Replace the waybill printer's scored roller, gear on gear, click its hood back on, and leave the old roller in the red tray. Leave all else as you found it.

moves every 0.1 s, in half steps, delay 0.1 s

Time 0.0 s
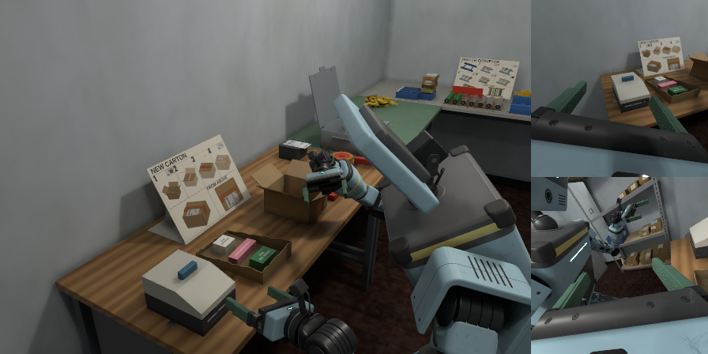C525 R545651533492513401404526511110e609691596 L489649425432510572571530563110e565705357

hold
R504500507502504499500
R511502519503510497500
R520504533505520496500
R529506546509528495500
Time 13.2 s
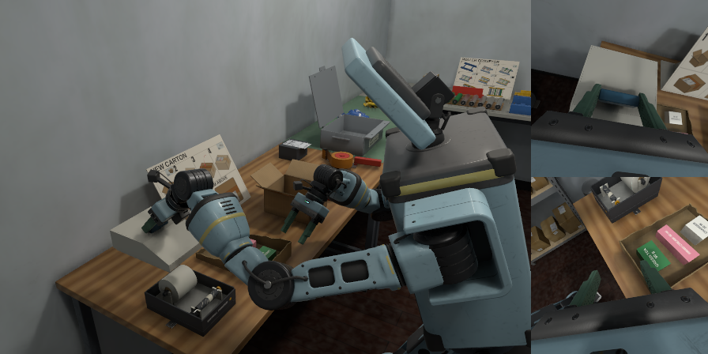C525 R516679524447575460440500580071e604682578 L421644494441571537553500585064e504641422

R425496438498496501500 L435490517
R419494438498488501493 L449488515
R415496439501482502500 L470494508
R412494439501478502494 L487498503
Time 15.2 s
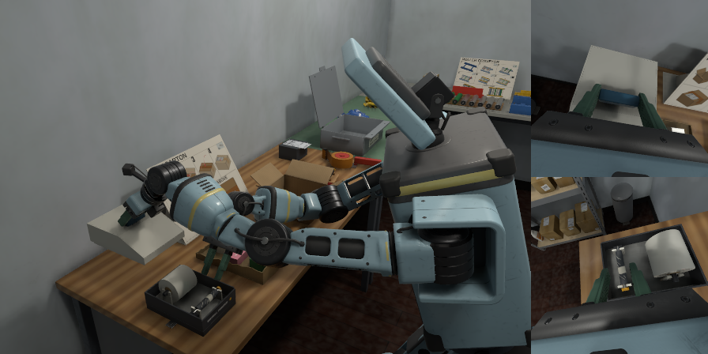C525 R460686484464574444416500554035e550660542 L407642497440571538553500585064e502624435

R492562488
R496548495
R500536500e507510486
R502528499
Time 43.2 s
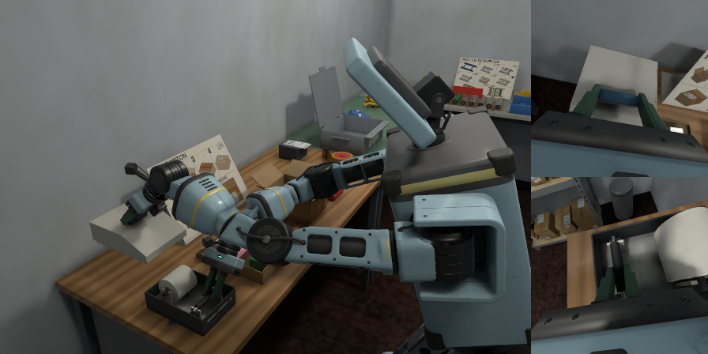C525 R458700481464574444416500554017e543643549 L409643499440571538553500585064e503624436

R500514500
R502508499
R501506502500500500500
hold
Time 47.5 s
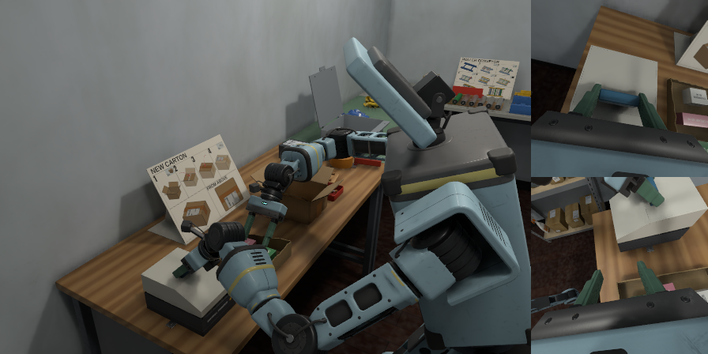C525 R489674512464574444416500554061e565628595 L442679488440571537553500585064e516663407

L500520500
L500526500
L500526500
L500522500
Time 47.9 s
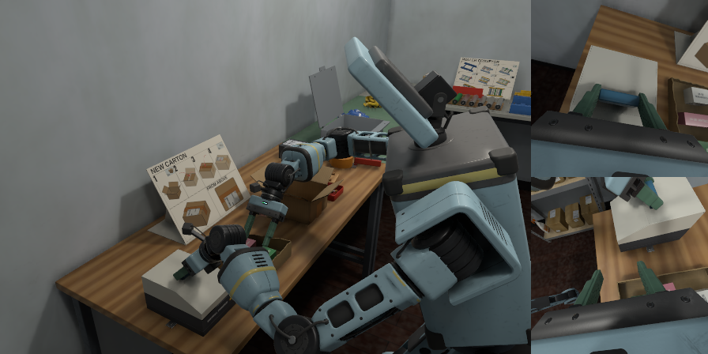C525 R490674512463574444416500554061e565628595 L442680488439570538553500585064e517664407

L500514500
L500506500
L500498500
L500494500
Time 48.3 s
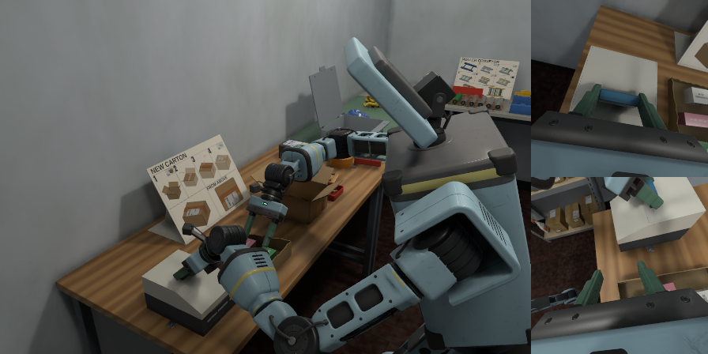C525 R489674512464574444416500554061e565628595 L442680488439570538553500585064e517664406

hold
hold
hold
hold
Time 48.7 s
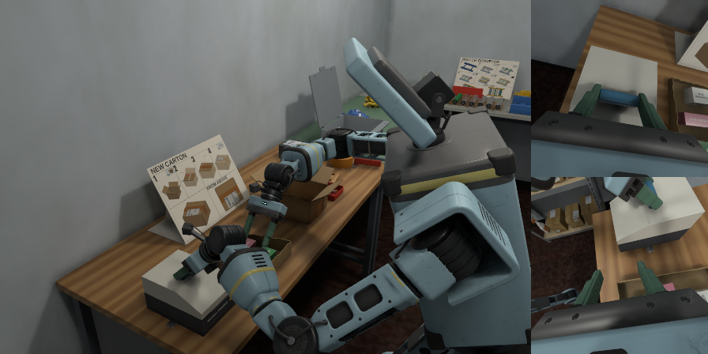C525 R489674512464574444416500554061e565628595 L442680488439570538553500585064e517664406

L500496500
L500500500499500498524
hold
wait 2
L502500499500500500503
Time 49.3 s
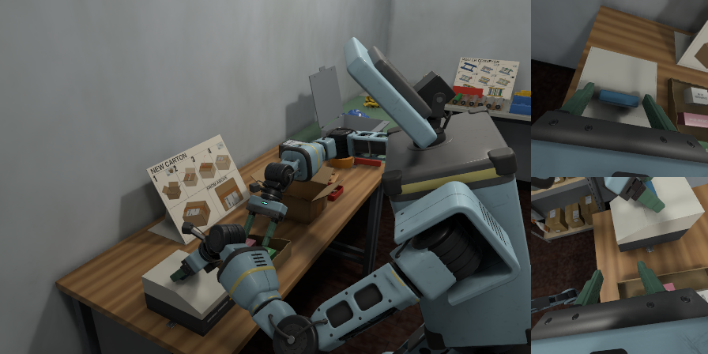C525 R489674512464574444416500554061e565628595 L442680488440570537553500585088e517664407

L509486495500500500500
L516472488500500500506
L525452483
L533440480500500500506
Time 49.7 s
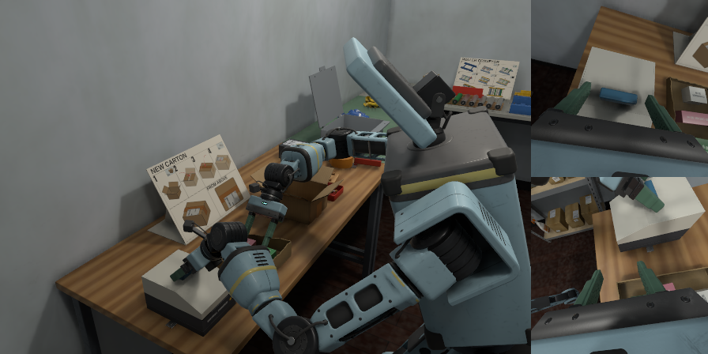C525 R489674512464574444416500554061e565628595 L443677487440570537553500585097e516663405

L537430478
L540426476499500498505
L537428476
L533436480
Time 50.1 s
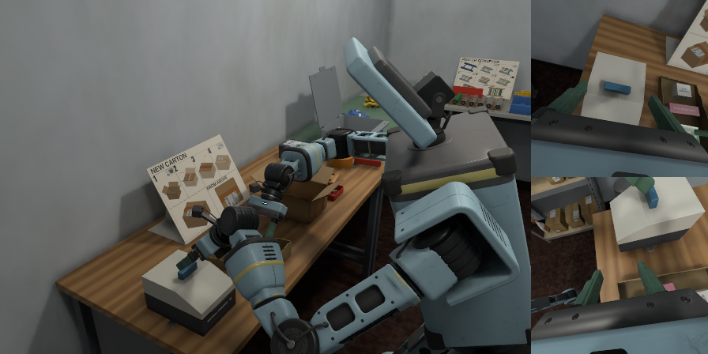C525 R489674512464574444416500554061e565628595 L451662482440570537553500585108e515660401

L527452485
L519462489
L510480494
hold
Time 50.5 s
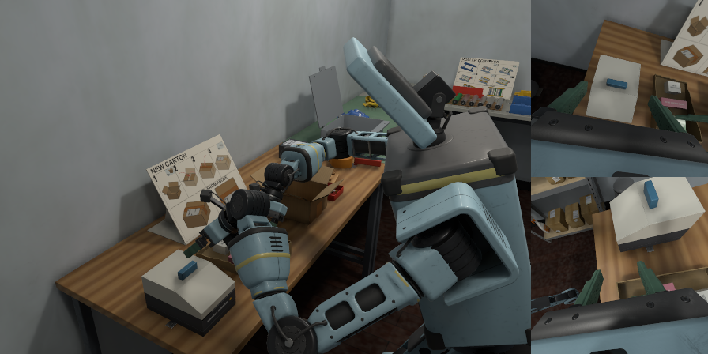C525 R489674512464574444416500554061e565628595 L457651479440571537553500585108e513656399

hold
hold
hold
hold
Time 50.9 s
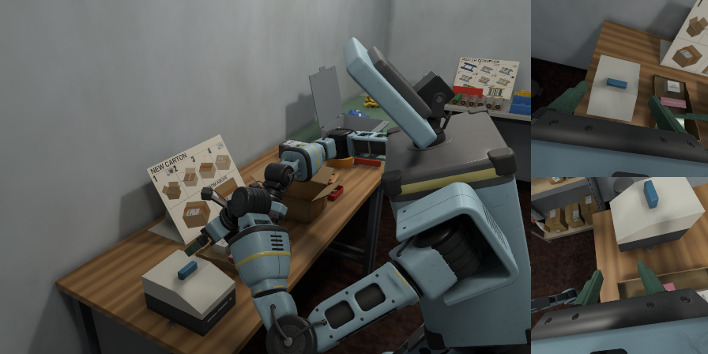C525 R489674512464574444416500554061e565628595 L457650478440571537553500585108e513656399

hold
hold
hold
hold
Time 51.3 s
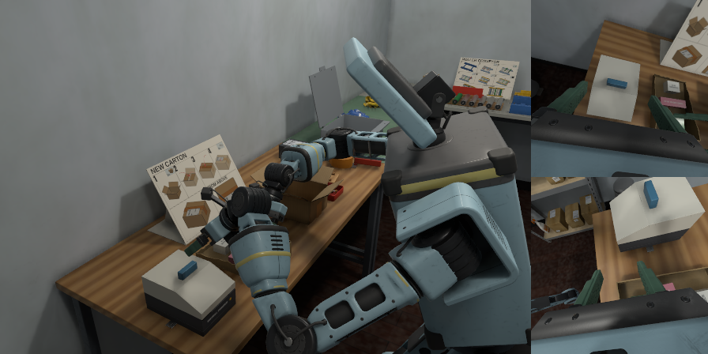C525 R489674512464574444416500554061e565628595 L457650478440571537553500585108e513656399

done
